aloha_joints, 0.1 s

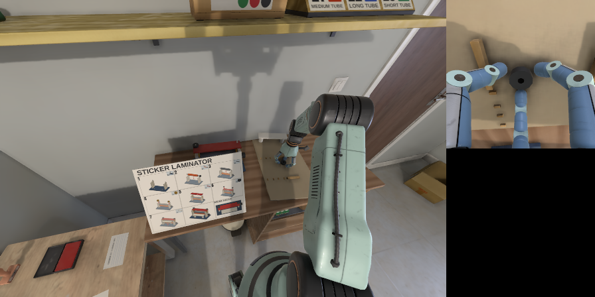R joints 31 48 85 3 43 -168, 482 -304 26, -1 0 -100, -69 72 0, 41, tips 0 -29 146, 25 14 146, -24 15 146. Torso joints 312. Base. Camera 47 188 715, 67 -19 -72, -27 -96 0
[0.549, 0.841, 1.488, 0.055, 0.743, -2.926, 0.29, 0.000, -0.029, 0.146, 0.025, 0.014, 0.146, -0.024, 0.015, 0.146, 0.312, 0.000, 0.000, 0.000]

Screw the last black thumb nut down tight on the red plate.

[0.549, 0.841, 1.489, 0.055, 0.743, -2.926, 0.16, 0.000, -0.017, 0.146, 0.015, 0.008, 0.146, -0.014, 0.009, 0.146, 0.312, 0.000, 0.000, 0.000]
